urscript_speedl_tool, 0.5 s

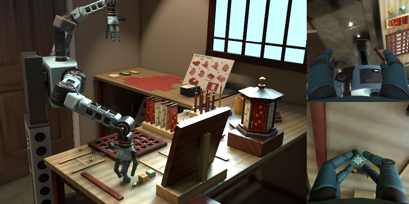R -103 729 1271, 1 100 0, 54 -1 84, 22, tips 18 -19 131, 19 19 131, -19 19 131, -19 -19 131. L -247 262 2107, 0 100 0, 45 0 -90, 112, tips 19 66 131, 19 -66 131, -19 -66 131, -19 66 131. Base. Camera 765, 0 30 95, 100 -2 0

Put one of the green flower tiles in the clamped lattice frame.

speedl(in_tool([0.000, 0.000, 0.009, 0.00, 0.01, 0.00]), a=5) # right
rq_move(221) # right
set_thumb([0.000, 0.007, -0.002]) # right
set_index([0.000, -0.009, -0.003]) # right
set_middle([0.000, -0.007, -0.002]) # right
set_ring([0.000, 0.008, -0.002]) # right
speedl(in_tool([0.000, 0.000, 0.000, 0.00, 0.00, 0.00]), a=5) # left
rq_move(0) # left
set_thumb([0.000, 0.000, 0.000]) # left
set_index([0.000, 0.000, 0.000]) # left
set_middle([0.000, 0.000, 0.000]) # left
set_ring([0.000, 0.000, 0.000]) # left
set_base([0.000, 0.000, 0.000])
